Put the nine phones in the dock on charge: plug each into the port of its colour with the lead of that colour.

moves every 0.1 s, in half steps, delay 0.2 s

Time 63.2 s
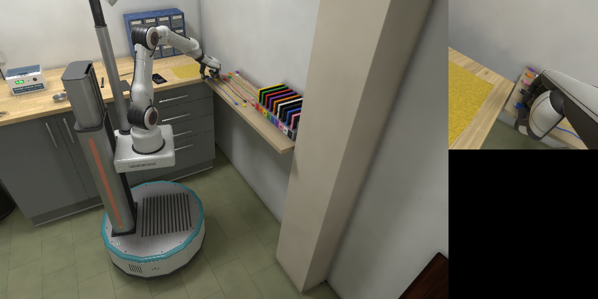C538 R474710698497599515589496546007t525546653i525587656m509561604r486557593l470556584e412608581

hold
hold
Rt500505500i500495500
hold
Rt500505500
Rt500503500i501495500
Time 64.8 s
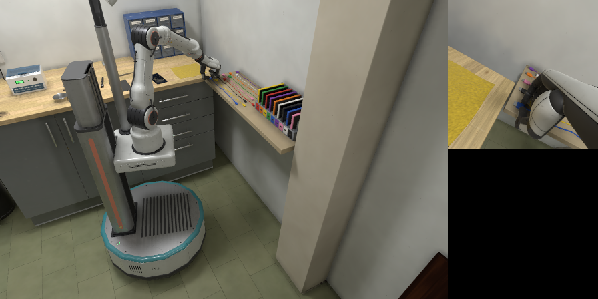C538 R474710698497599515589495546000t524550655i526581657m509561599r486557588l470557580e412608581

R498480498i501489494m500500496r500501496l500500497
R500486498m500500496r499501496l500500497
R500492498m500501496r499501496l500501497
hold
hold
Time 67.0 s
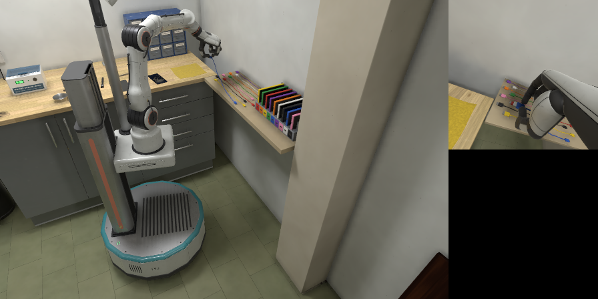C538 R478668687501599516596495529001t524550655i526581657m509564589r485561579l469560573e406604567

R517370436498526500500
R520384428498528500500
R523398418498532500500
R525412410498534500500
R528426401498536500500
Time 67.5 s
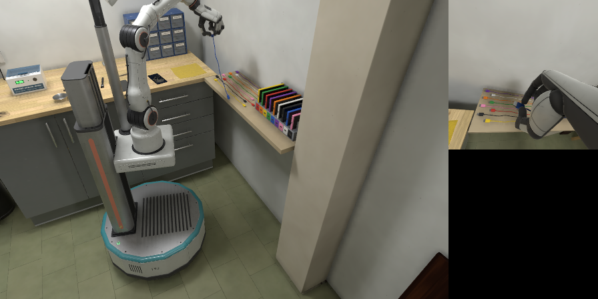C538 R482632671505599516600494505001t524550655i526581657m509564589r485561579l469560573e405603565

R531444393496536500500
R535458383496540500500
R536472375496542500500
R539488366496544500500
R543504366496544502500
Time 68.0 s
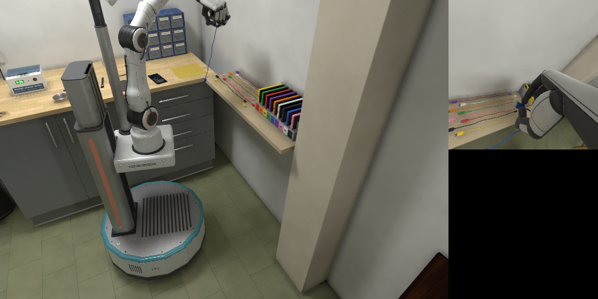C538 R491614644510598515596495472001t524550655i526581657m509564589r485561579l469560573e404603562

R545518368496542500500
R548532372496540500500
R546544378496538500500
R547556386496534500500
R549570390498532500500
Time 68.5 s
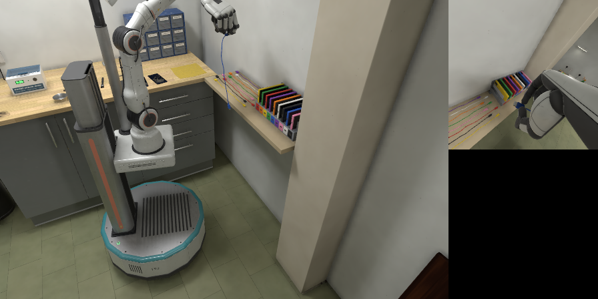C538 R503616610513599511579496438001t524550655i526581657m509564589r485561579l469560573e400603555

R550582398498528498500
R550594404496526498500
R551606412496524498500
R552616420498520498500
R550622426500518498500
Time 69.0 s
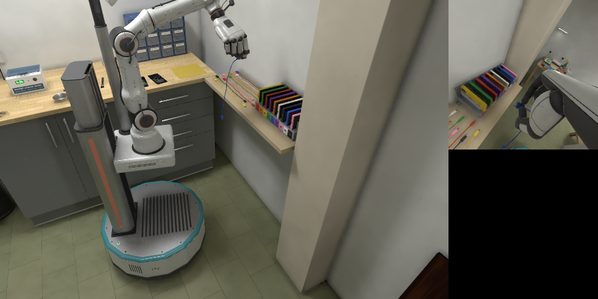C538 R516636582515599507559497420001t524550655i526581657m509564589r485561579l469560573e397603553

R549618434500516498500
R549616442498514498500
R546610454498512498500
R543604464498510498500
R542598471498510498500
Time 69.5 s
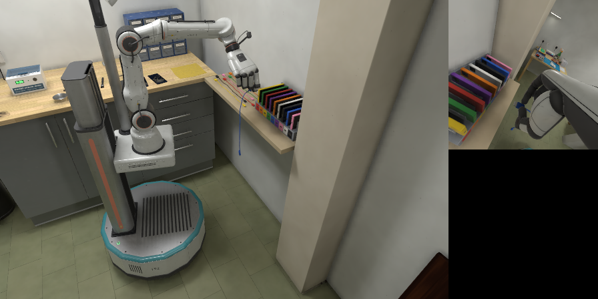C538 R530667564516599505547497412001t524550655i526581657m509564589r485561579l469560573e403603555

R536586479500508498500
R531574487
R526562494500502498500
R522552500
R516540505
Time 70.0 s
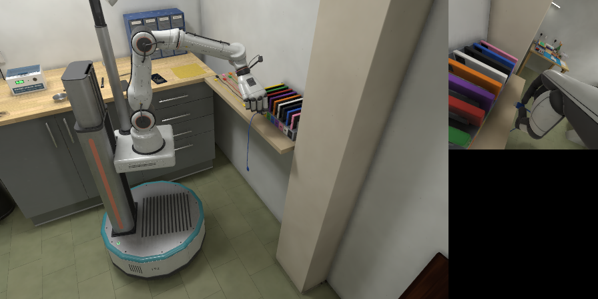C538 R541691558516599504540498409001t524550655i526581657m509564589r485561579l469560573e416604558

R512530505
R508522503
R506512502
R502506502
hold
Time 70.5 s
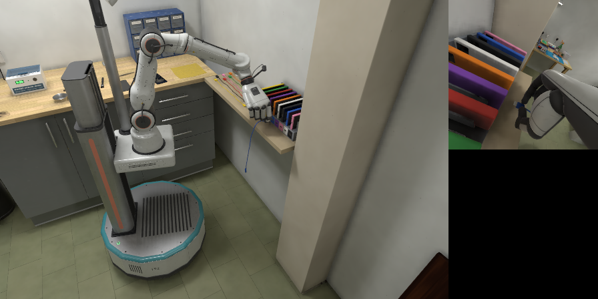C538 R546702559516599504540497408001t524550655i526581657m509564589r485561579l469560573e424606560

hold
hold
R498498498
hold
hold
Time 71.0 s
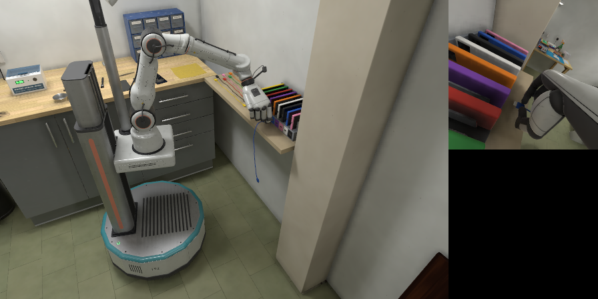C538 R546703559516599504540497408001t524550655i526581657m509564589r485561579l469560573e424606560

hold
hold
hold
hold
hold
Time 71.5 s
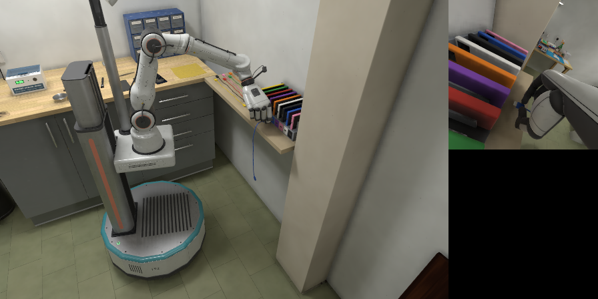C538 R546703559516599504540497408001t524550655i526581657m509564589r485561579l469560573e424606560

hold
hold
hold
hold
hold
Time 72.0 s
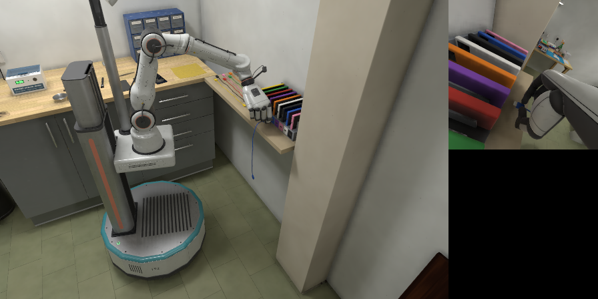C538 R546703559516599504540497408001t524550655i526581657m509564589r485561579l469560573e424606560

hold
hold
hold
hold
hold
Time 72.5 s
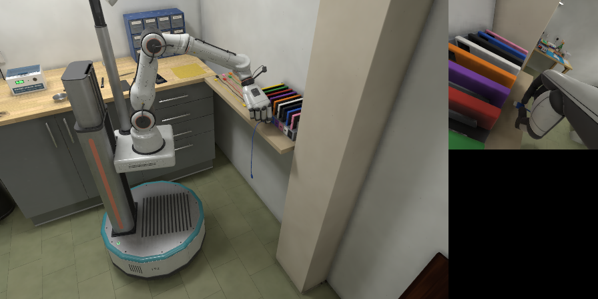C538 R546703559516599504540497408001t524550655i526581657m509564589r485561579l469560573e424606560

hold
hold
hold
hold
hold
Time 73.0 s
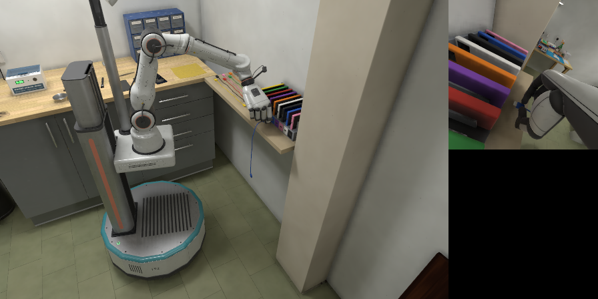C538 R546703559516599504540497408001t524550655i526581657m509564589r485561579l469560573e424606560

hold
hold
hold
R504500502
R510502505
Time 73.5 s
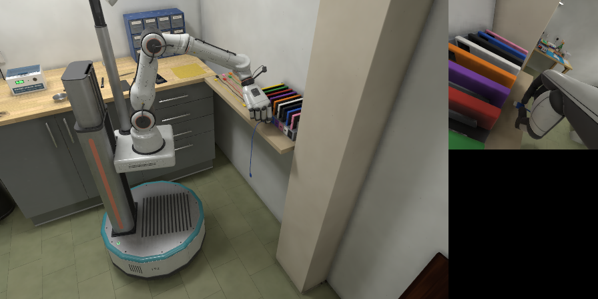C538 R546703559516599504540497408001t524550655i526581657m509564589r485561579l469560573e424606560

R517506509
R519506509
R517504507
R512502505
R508500503502498498500
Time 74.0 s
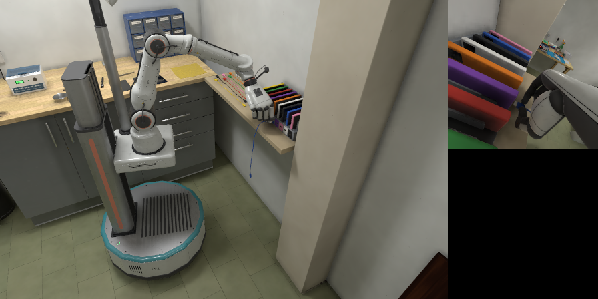C538 R550704561516599504540497408001t524550655i526581657m509564589r485561579l469560573e428608562

R504498502
R502496500
hold
hold
hold
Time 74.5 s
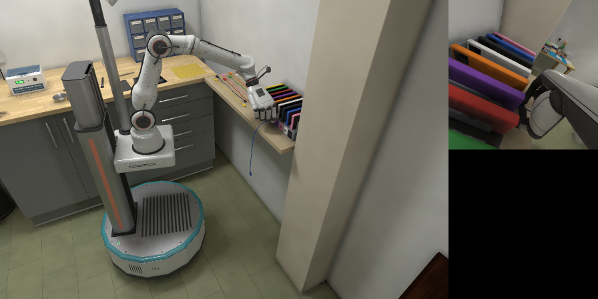C538 R552705562517598505541498409001t524550655i526581657m509564589r485561579l469560573e430608562

hold
hold
R500498500
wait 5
R498498500
R496498498
R494498498
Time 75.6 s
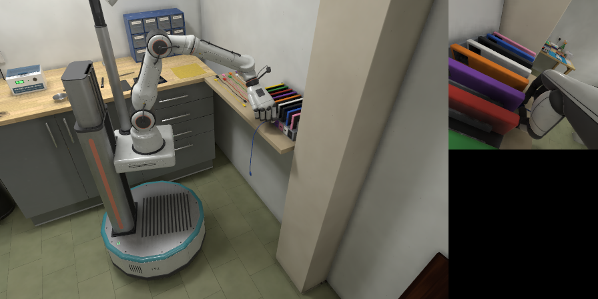C538 R552705562517598505541498409001t524550655i526581657m509564589r485561579l469560573e430608562

R492498497
R496496498
R500496500
R502498502
R502500502
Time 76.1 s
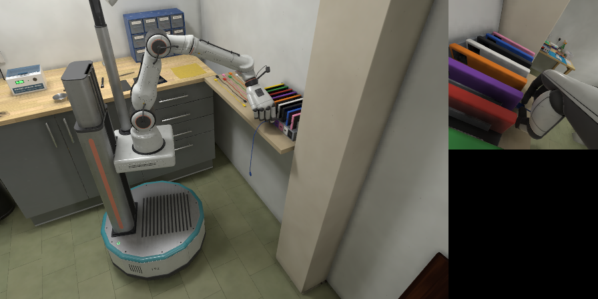C538 R552704562517598505541498409001t524550655i526581657m509564589r485561579l469560573e429608562

hold
R500498500
hold
hold
hold
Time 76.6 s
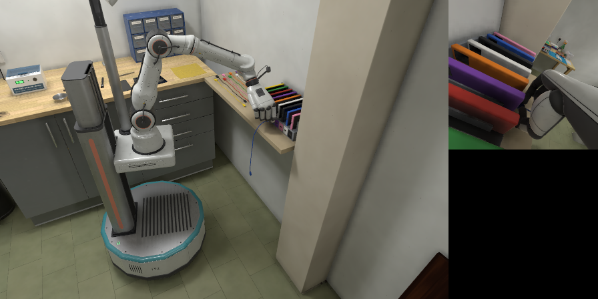C538 R552704562517598505541498409001t524550655i526581657m509564589r485561579l469560573e430608562

hold
R500498500
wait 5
R498498498
R496498498
R494500495
R494502495
R498502496
R502500498
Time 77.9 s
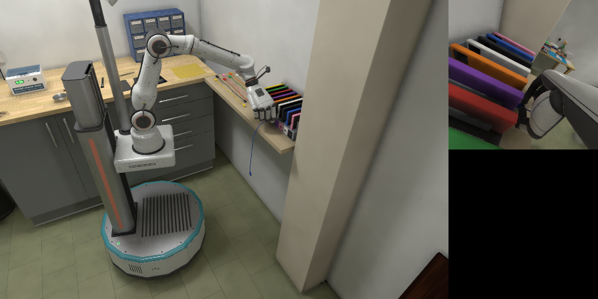C538 R552705562517598505541498409001t524550655i526581657m509564589r485561579l469560573e429608562

R504500500
R504498502
hold
hold
hold
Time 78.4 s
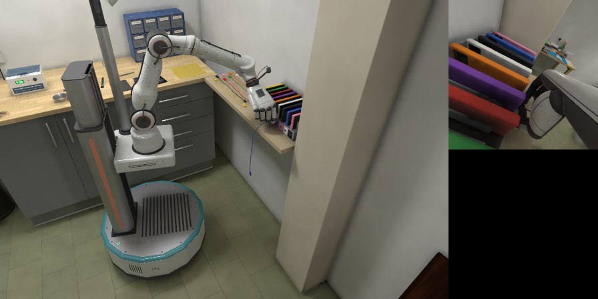C538 R553705562517598505541498409001t524550655i526581657m509564589r485561579l469560573e430608562

hold
hold
hold
R500498500
hold
hold
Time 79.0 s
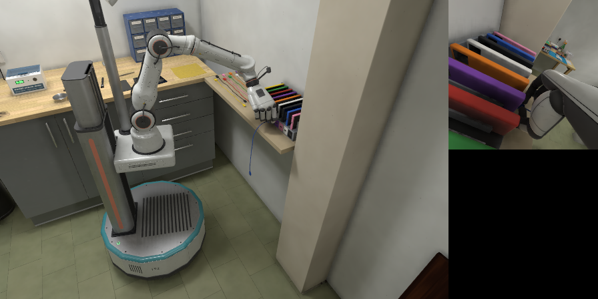C538 R553705562517598505541498409001t524550655i526581657m509564589r485561579l469560573e430608562

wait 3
Rt503517491i503485492
Ri503484491
R500498500t503519490i503483491
R502498502
R504498502
R504498502
R504498502
R506498502
hold
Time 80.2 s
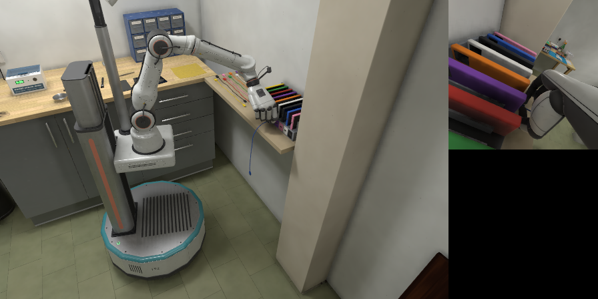C538 R553705562517598505541498409001t523551655i525582658m509564589r485561579l469560573e431609562

R506498503
hold
hold
hold
hold
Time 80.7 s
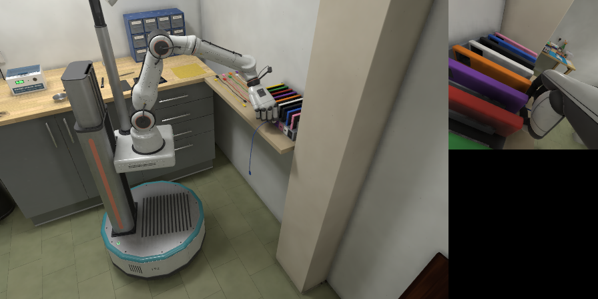C538 R554705562517598505541498409000t521551654i525582658m509564589r485561579l469560573e431609562

Rt507517491i504482489
R502498504
hold
R504500506
R502500504
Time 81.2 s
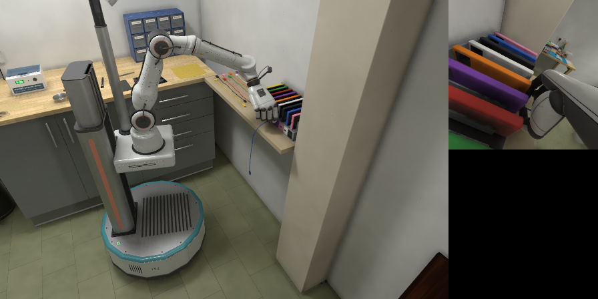C538 R554705563517598505541498409000t523552654i527582658m509564589r485561579l469560573e431609562

R500500504
hold
hold
hold
hold
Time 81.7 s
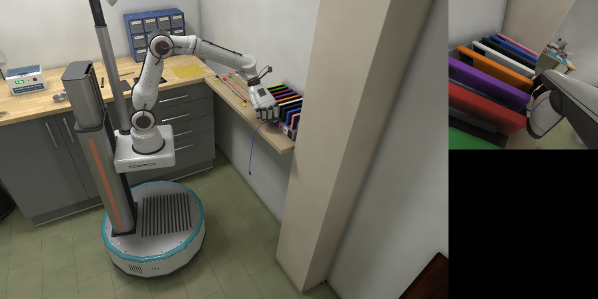C538 R554705563517598505541497409000t525551654i527582658m509564589r485561579l469560573e432609563

hold
hold
hold
hold
hold
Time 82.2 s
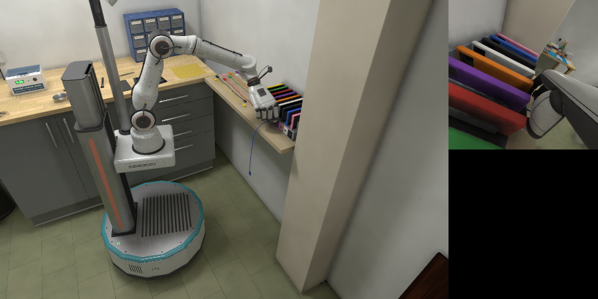C538 R554705563517598505541498409000t525551654i527582658m509564589r485561579l469560573e432609563

Rt504516492
Rt502508497i501491496
Rt499500500i500500501
Rt500499500i500501500
Rt500498500i500502500
R498500498t501497500i500503500
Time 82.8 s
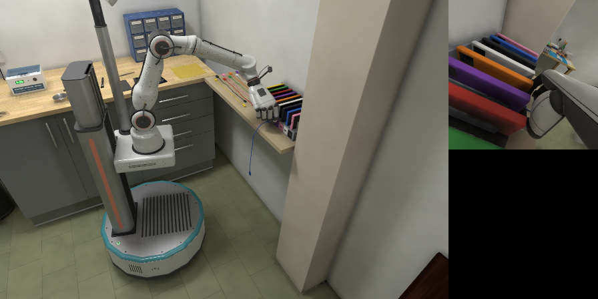C538 R554705563517598505541497409000t524551655i528582658m509564589r485561579l469560573e432609563

Rt500496500i500504500
Rt500495500i499506499m500498507r500500504l500500503
Ri498504499m500497510r500499506l501497507
Rm500499512r500498505l502495506
Rm500500509r500497508l501497506
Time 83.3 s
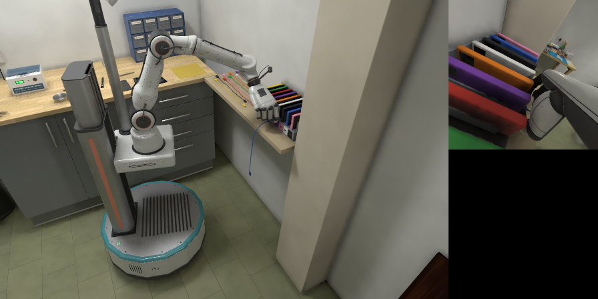C538 R554705563517598505541498409008t525546655i527588658m509562593r485561581l468560574e432609563

Ri499500499m500501506r500499505l500500504
Rr500501505l500501504
Rm500500502r500500503
hold
Rl501499501
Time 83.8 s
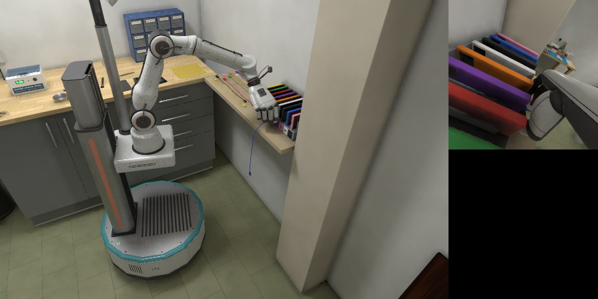C538 R554705563517598505541498409010t525544655i525589656m509562604r486559591l469556583e432609563

Rr500499502
Rl501499501
R498498498
R496496496
R494492495
R485492493500502500500
R477496490
R475498488502502500500
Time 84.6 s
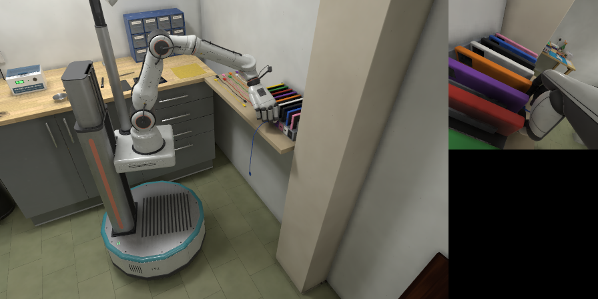C538 R554704563517598505541498409010t525544655i525589656m509562605r486557594l470555585e431609563

R479500488
R485500493
R494500497
hold
hold
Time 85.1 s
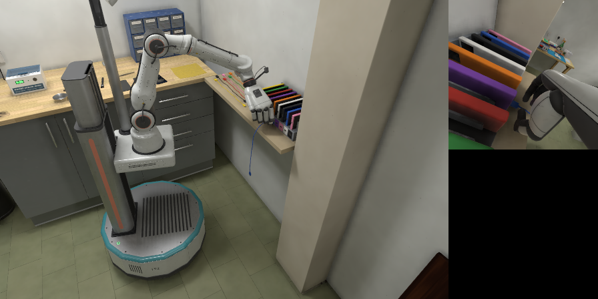C538 R549705560517598506539498408010t525544655i525589656m509562605r486557594l470555585e427607561

R498498500
R498498500500500498500
hold
R498504498
R498508498
R498510498
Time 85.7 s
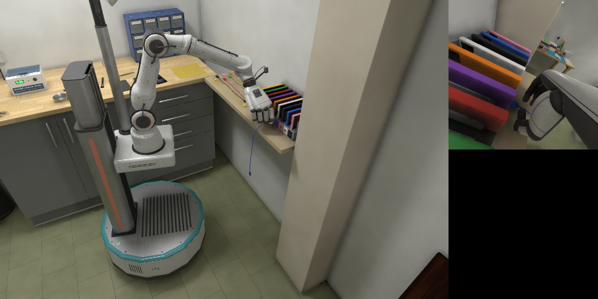C538 R549705560518598505539498408010t525544655i525589656m509562605r486557594l470555585e427607561

R498508498
hold
R498500498
hold
Rt500505500i501495500
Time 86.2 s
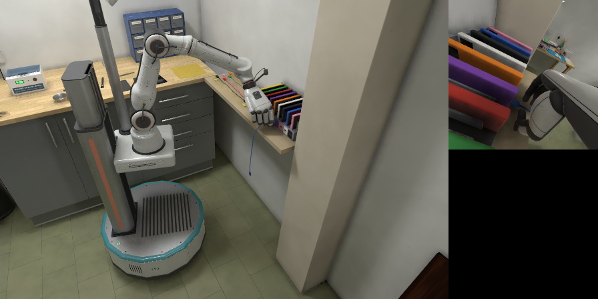C538 R549707560518598505539498408010t525544655i525589656m509562605r486557594l470555585e427607561

hold
hold
Rt500503500i500495500
Ri500495500
Rt499502500i500495500
Rt500503500i501495500
